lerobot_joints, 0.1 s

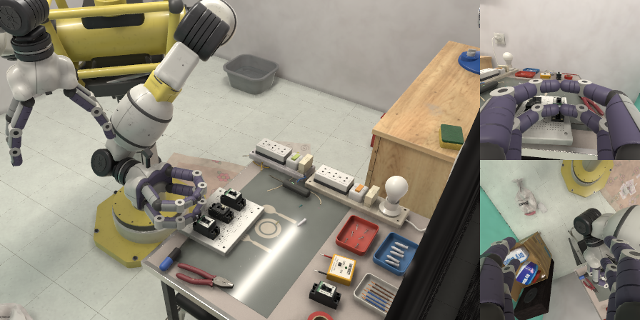R joints 122 26 -94 93 -62 98 140, 643 -130 262, 0 0 -100, -30 95 0, 202, tips 29 -117 235, 29 116 235, -29 116 235, -29 -116 235. L joints 115 -8 -138 100 -122 113 64, 795 196 92, 71 70 -2, 70 -71 9, 0, tips 29 12 210, 29 -12 210, -29 -13 210, -29 12 210. Torso joints 412. Camera 1656 153 956, -76 14 -63, 18 98 -1
{"right_j1.pos": 121.8, "right_j2.pos": 26.1, "right_j3.pos": -94.1, "right_j4.pos": 92.8, "right_j5.pos": -62.2, "right_j6.pos": 98.0, "right_j7.pos": 140.3, "right_grip.pos": 100, "right_thumb_x.pos": 29.5, "right_thumb_y.pos": -116.6, "right_thumb_z.pos": 234.6, "right_index_x.pos": 29.5, "right_index_y.pos": 116.4, "right_index_z.pos": 234.7, "right_middle_x.pos": -29.5, "right_middle_y.pos": 116.4, "right_middle_z.pos": 234.7, "right_ring_x.pos": -29.5, "right_ring_y.pos": -116.4, "right_ring_z.pos": 234.7, "left_j1.pos": 115.1, "left_j2.pos": -7.7, "left_j3.pos": -138.3, "left_j4.pos": 100.4, "left_j5.pos": -121.6, "left_j6.pos": 112.8, "left_j7.pos": 63.9, "left_grip.pos": 0, "left_thumb_x.pos": 29.5, "left_thumb_y.pos": 11.8, "left_thumb_z.pos": 210.0, "left_index_x.pos": 29.5, "left_index_y.pos": -12.1, "left_index_z.pos": 209.9, "left_middle_x.pos": -29.5, "left_middle_y.pos": -13.2, "left_middle_z.pos": 210.1, "left_ring_x.pos": -29.5, "left_ring_y.pos": 12.4, "left_ring_z.pos": 210.2, "t1.pos": 411.8}

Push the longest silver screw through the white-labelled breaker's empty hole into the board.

{"right_j1.pos": 121.8, "right_j2.pos": 26.1, "right_j3.pos": -94.1, "right_j4.pos": 92.8, "right_j5.pos": -62.2, "right_j6.pos": 98.0, "right_j7.pos": 140.3, "right_grip.pos": 100, "right_thumb_x.pos": 29.5, "right_thumb_y.pos": -116.6, "right_thumb_z.pos": 234.7, "right_index_x.pos": 29.5, "right_index_y.pos": 116.3, "right_index_z.pos": 234.7, "right_middle_x.pos": -29.5, "right_middle_y.pos": 116.3, "right_middle_z.pos": 234.7, "right_ring_x.pos": -29.5, "right_ring_y.pos": -116.3, "right_ring_z.pos": 234.7, "left_j1.pos": 114.8, "left_j2.pos": -7.7, "left_j3.pos": -138.4, "left_j4.pos": 100.3, "left_j5.pos": -121.7, "left_j6.pos": 112.7, "left_j7.pos": 64.1, "left_grip.pos": 0, "left_thumb_x.pos": 29.5, "left_thumb_y.pos": 11.0, "left_thumb_z.pos": 209.9, "left_index_x.pos": 29.5, "left_index_y.pos": -10.9, "left_index_z.pos": 209.5, "left_middle_x.pos": -29.5, "left_middle_y.pos": -11.9, "left_middle_z.pos": 209.2, "left_ring_x.pos": -29.5, "left_ring_y.pos": 10.6, "left_ring_z.pos": 209.2, "t1.pos": 411.9}
